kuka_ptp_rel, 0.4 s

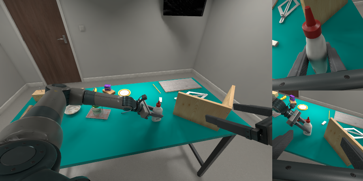R joints 52 29 -27 138 -116 87 20, 545 -42 346, 49 71 -50, 83 -55 3, 128. L joints 61 61 -87 107 46 -18 -153, 678 235 62, 63 -55 -54, -66 -75 0, 41. Torso joints 790. Camera 129 51 651, 67 46 -58, 56 -83 0

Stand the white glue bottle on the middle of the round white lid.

L: PTP_REL {A1 5.87, A2 1.76, A3 -1.61, A4 3.39, A5 4.67, A6 -2.95, A7 -0.86}
L: GRIP(34.8)
